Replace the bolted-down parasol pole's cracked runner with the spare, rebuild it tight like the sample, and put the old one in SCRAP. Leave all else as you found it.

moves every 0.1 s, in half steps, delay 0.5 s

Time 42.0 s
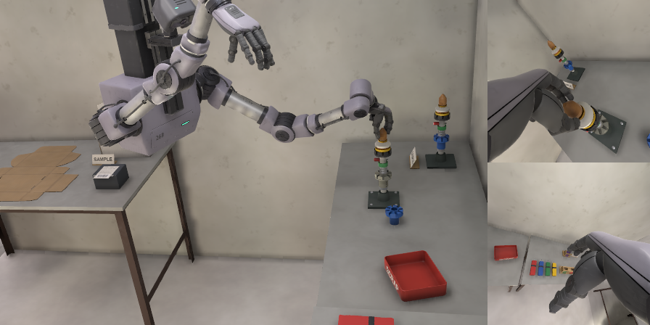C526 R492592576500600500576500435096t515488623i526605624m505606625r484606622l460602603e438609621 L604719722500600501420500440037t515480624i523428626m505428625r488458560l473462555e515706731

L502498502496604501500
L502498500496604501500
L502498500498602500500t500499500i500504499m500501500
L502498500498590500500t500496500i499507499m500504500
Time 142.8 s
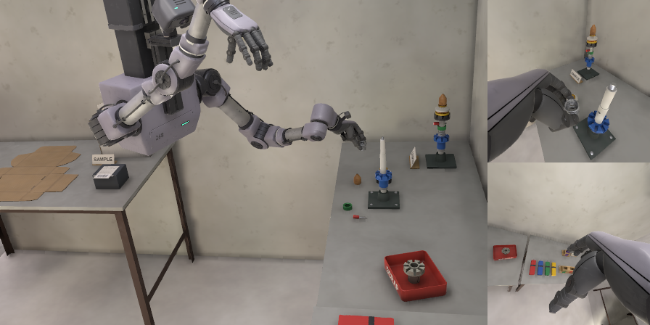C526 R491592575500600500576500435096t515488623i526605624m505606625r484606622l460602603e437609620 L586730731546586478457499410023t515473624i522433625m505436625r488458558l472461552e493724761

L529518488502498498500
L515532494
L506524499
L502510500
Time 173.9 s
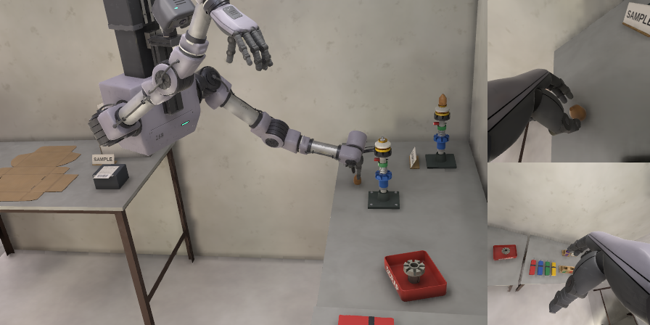C526 R491592575500600500576500435096t515488623i526605624m505606625r484606622l460602603e437609620 L586782763500600500499500400042t515482625i523424625m505425625r489460566l473462559e506717745

Lt500495500i500505500m500505500
Lt500500499i500500499m500505500
Lt500495499i500502500m500501500
Lt501488497i500505499m500503498r500499498l500500498
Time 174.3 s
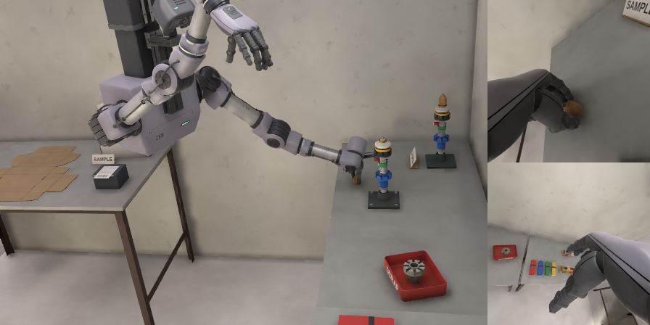C526 R491592575500600500576500435096t515488623i526605624m505606625r484606622l460602603e437609620 L586787763500600500499500400033t515477625i523429625m505430625r489460566l473462559e507716742

Lt502482495i499508498m500505497r500500497
L502496500t501487497i499506498m500505498l500500497
L504478499i499507498m500506498r500500497
L508454501t501488497i499508498r500500497l500500498
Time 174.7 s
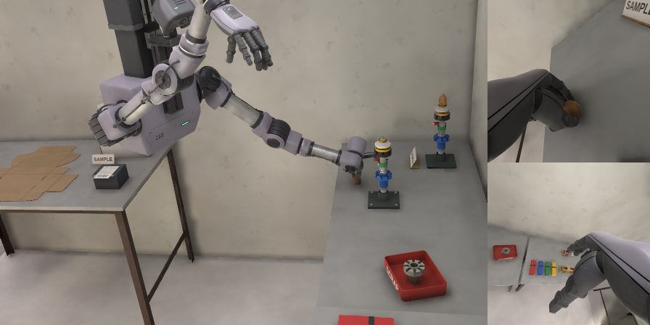C526 R491592575500600500576500435096t515488623i526605624m505606625r484606622l460602603e437609620 L586787763500600500499500400027t515475625i522433626m505434626r489460566l473462559e507716742

L518428501l500500498
L530408498500502500500t502487497r500500497l500500498
L539400490500506500500t502486497m500507498l500500498
L544400486500506500500t502485496i499509498r500499497l500499498
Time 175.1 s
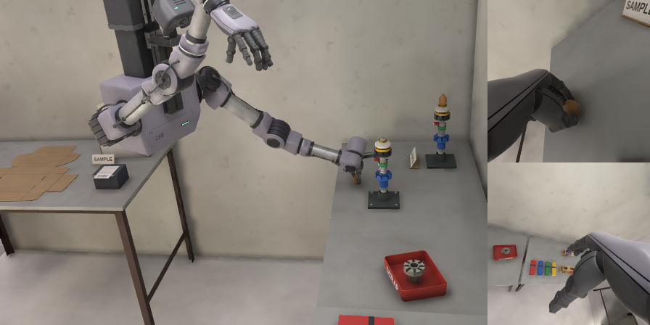C526 R491592575500600500576500435096t515488623i526605624m505606625r484606622l460602603e437609620 L586786763500600500499500400024t515473624i522433625m505434625r489460563l473462557e507716742

L549402479500508500500t502484496l500499498
L551404472500510500500t502483496i499510498m500508497r500499498l500499498
L548406467500512500500t502483495r500499499
L543408461500512500500i499510497r500499499l500499499
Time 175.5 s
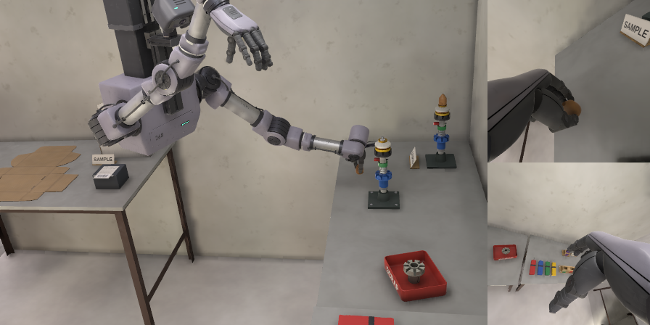C526 R491592575500600500576500435096t515488623i526605624m505606625r484606622l460602603e437609620 L590772763500600500499500400024t515473624i522433625m505434625r489460560l473462555e508714746

L540408454500514500500r500498499l500499499
L535410446502516500500
L523414438502518500500
L514416431500520500500
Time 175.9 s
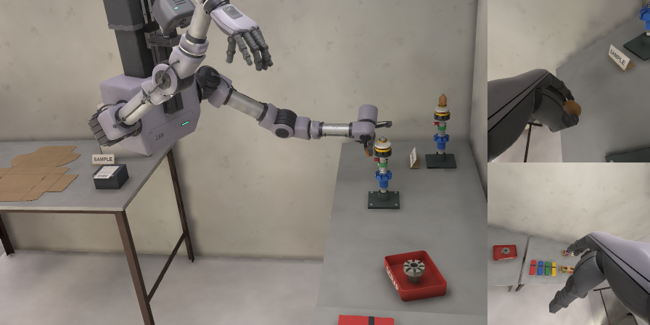C526 R491592575500600500576500435096t515488623i526605624m505606625r484606622l460602603e437609620 L600751758500600500492500400024t515473624i522433625m505435625r488459557l473461552e516705741

L499422425500520500500
L487430421500520500500
L474452421500520500500
L469474428500520500500
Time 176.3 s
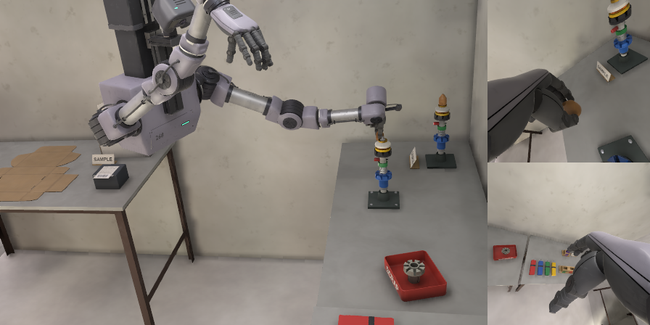C526 R491592575500600500576500435096t515488623i526605624m505606625r484606622l460602603e437609620 L609731749500600500482500402024t515473624i522433625m505435625r488457556l472460551e523693732

L475504451500514502500
L486520476500508502500
L497520492498504500500
L500508500498502500500
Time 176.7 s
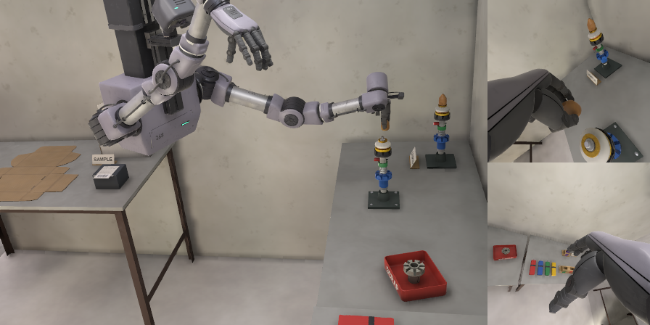C526 R491592575500600500576500435096t515488623i526605624m505606625r484606622l460602603e437609620 L609714733500600500468500405024t515473624i522433625m505435625r488457556l472460551e523689723

L500500502
hold
L500502500
L500508498504500497500
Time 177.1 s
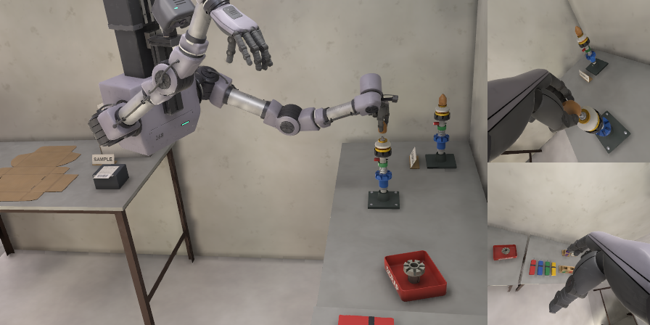C526 R491592575500600500576500435096t515488623i526605624m505606625r484606622l460602603e437609620 L604713722500600501458501409024t515473624i522433625m505435625r488457556l472460551e520694719

L497516496505500495500
L497520496
L500516500
L502508500
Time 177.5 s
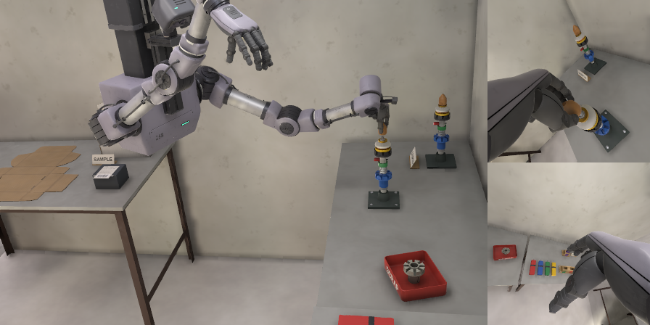C526 R491592575500600500576500435096t515488623i526605624m505606625r484606622l460602603e437609620 L604714722500600500457500410024t515473624i522433625m505435625r488457556l472460551e520695720

L500504500
hold
hold
L500500502498504502500t502481495i499511497m500508497l500499500
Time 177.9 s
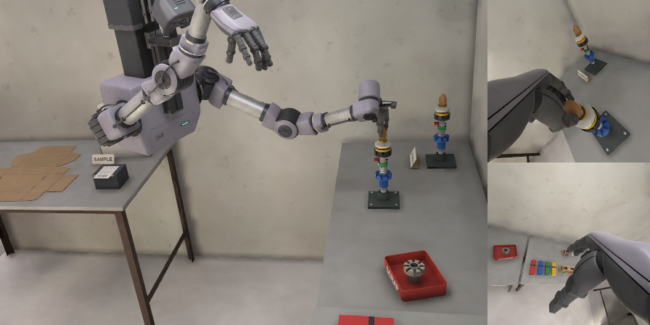C526 R491592575500600500576500435096t515488623i526605624m505606625r484606622l460602603e437609620 L604717721502600502457503410024t515473624i522433625m505435625r488457556l472460551e518697719

L502498502497512505500
L502500502496544503500
L502500502498580500500t501480494
L500500502500600500500
L502500502500602500500
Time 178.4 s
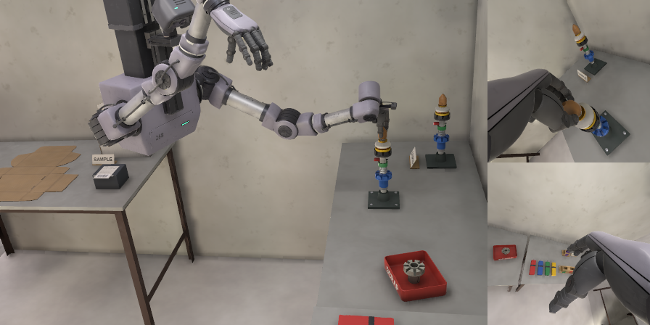C526 R491592575500600500576500435096t515488623i526605624m505606625r484606622l460602603e437609620 L604718721502600502456503410024t515473624i522433625m505435625r488457556l472460551e518697720

L500500500500604500500
L500500500500602500500
L500500500498602500500
L500500500498604500500
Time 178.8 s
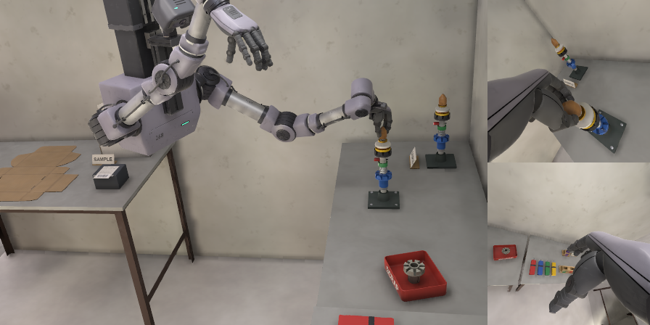C526 R491592575500600500576500435096t515488623i526605624m505606625r484606622l460602603e437609620 L604717721500600500425500434024t515473624i522434625m505435625r488457556l472460551e516703727

L500500500498604500500
L500500500498602500500
L500500500498602500500
L500500500498600500500t502485496i499508498m500506498
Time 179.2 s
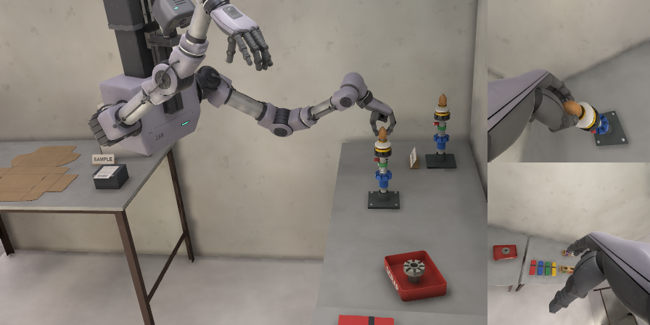C526 R491592575500600500576500435096t515488623i526605624m505606625r484606622l460602603e437609620 L604718721500600501400500503024t514473624i522434625m505435625r488457556l472460551e513707748

L500500502498594500500t501495499i500503499m500502499
L500500502498584500500t500501500i500499500m500499500
L500500498500562500500
Lt499501500m500499500
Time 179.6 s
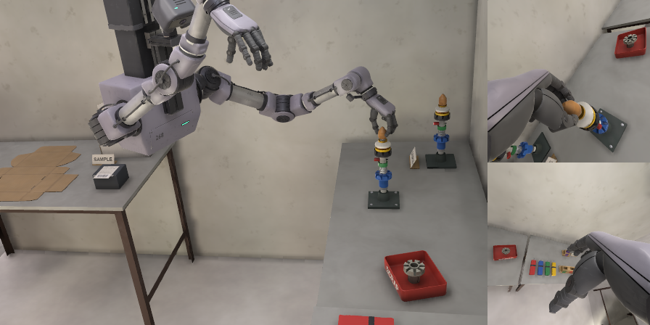C526 R491592575500600500576500435096t515488623i526605624m505606625r484606622l460602603e437609620 L604718721500600501430499571024t514473624i522434625m505435625r488457556l472459551e516699763

L498500500502488500500t499501500i500499500
L498502502502450500500t499502500i500497500m500497500
L498502502500426500500t500504500i500495500m500495500r500501503l500501502
L500500500498412500500t500503500i500496500r500503506l501502505
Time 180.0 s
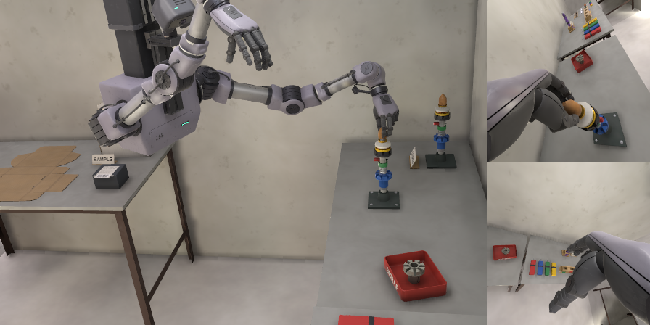C526 R491592575500600500576500435096t515488623i526605624m505606625r484606622l460602603e437609620 L604718721500600499487501599026t515474625i522432625m505434625r488457556l472459551e525687752

L500500498498406500500t501501500i500498500r500503506l501503506
L500500498498400500500r500502506l500502506
L500502498500400498500i500501500r500500505
L502500498500400498500r500500504
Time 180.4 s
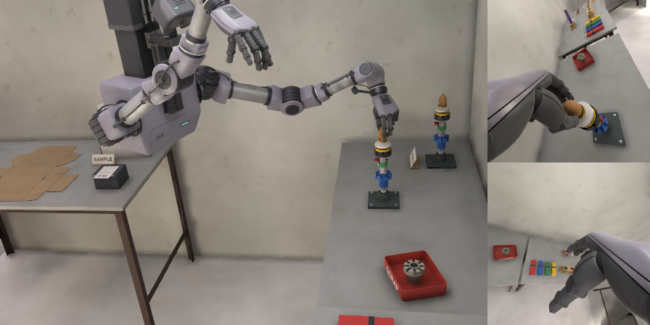C526 R491592575500600500576500435096t515488623i526605624m505606625r484606622l460602603e437609620 L604718721500600501471499596030t514477625i523430625m505432625r488457556l472460551e524688753

L500500498500400500500l500500501
L500500500500400500500
L500500500500400500500
L500500498500400502500
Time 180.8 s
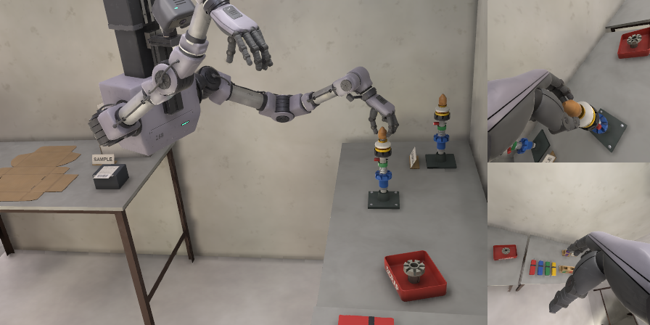C526 R491592575500600500576500435096t515488623i526605624m505606625r484606622l460602603e437609620 L604718722500600500416500554036t515478625i523427625m505428625r489460563l473463558e516699764

L500500498502398502500
L500500498502400502500
L498500498502400502500t500497500i500502500m500502500
L500500498503404504500t500494500i500505500m500505500
